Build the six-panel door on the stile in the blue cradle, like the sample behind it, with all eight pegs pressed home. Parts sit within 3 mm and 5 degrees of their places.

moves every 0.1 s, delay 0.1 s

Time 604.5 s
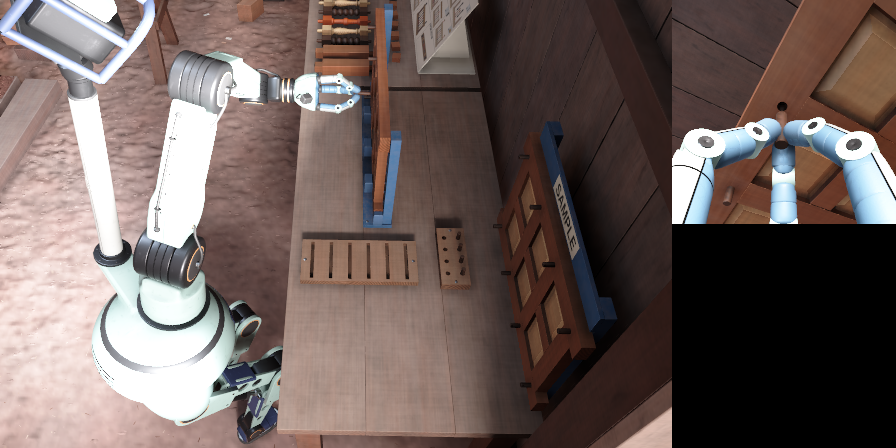C554 R510749533600503497497600499004t500489646i507504645m491505646e434688472

hold
hold
hold
R500500500500499500500
R502500499500496501500
R503501497500494503500
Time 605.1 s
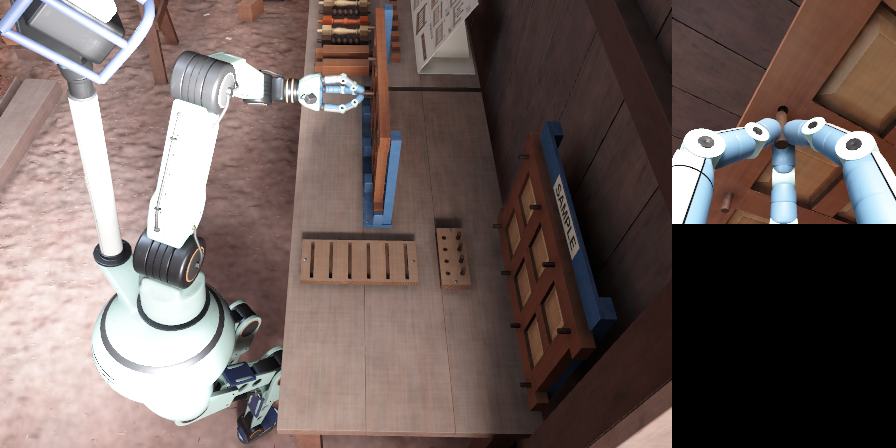C554 R512749533600502498498600499004t500489646i507504645m491505646e435688472

R503501497
R504501499
R505500501
R505500500
R505500500
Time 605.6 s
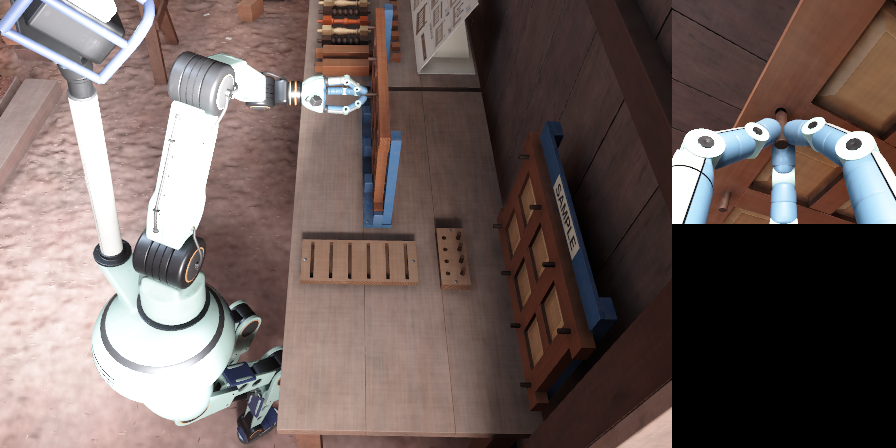C554 R514749533600505503495600499004t500489646i507504645m491505646e435686469

R506500500
R505500500
hold
hold
hold
